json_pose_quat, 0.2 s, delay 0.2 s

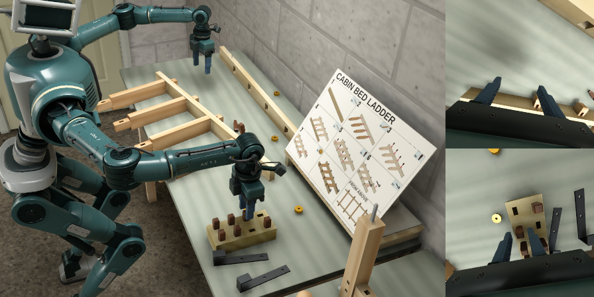R 448 -557 79, 0 0 -100, -1 -100 0, 32. L 584 212 114, -4 -1 -100, 23 -97 0, 75. Base. Camera 69 -1371 964, 28 74 -60, 93 -36 0
{"right": {"position": [0.448, -0.557, 0.079], "rotation": [0.000, -1.000, 0.005, 0.000], "gripper": 0.032}, "left": {"position": [0.584, 0.212, 0.114], "rotation": [0.002, 0.993, 0.116, -0.021], "gripper": 0.075}, "base": [0.000, 0.000, 0.000]}

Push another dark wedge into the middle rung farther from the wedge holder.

{"right": {"position": [0.448, -0.556, 0.073], "rotation": [-0.001, -1.000, 0.004, -0.004]}}
